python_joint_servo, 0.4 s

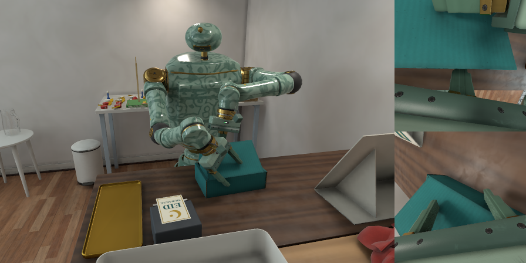R joints 65 2 -20 68 96 -118 39, 632 -25 85, 2 65 -76, 53 -65 -54, 85. L joints 109 14 -96 99 109 -85 108, 513 -34 119, 17 -21 -96, -6 -98 20, 0. Torso joints 207. Base. Camera 1374 -312 518, -92 20 -34, 22 98 0
right.servo_j([1.133, 0.034, -0.349, 1.186, 1.668, -2.067, 0.675])
right.gripper.move(0.085)
left.servo_j([1.902, 0.249, -1.675, 1.720, 1.909, -1.487, 1.885])
left.gripper.move(0.000)
torso.move(0.207)
base.move(0.000, 0.000, 0.000)

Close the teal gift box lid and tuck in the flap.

right.servo_j([1.106, 0.030, -0.353, 1.163, 1.625, -2.031, 0.614])
right.gripper.move(0.084)
left.servo_j([1.870, 0.251, -1.697, 1.745, 1.845, -1.461, 1.909])
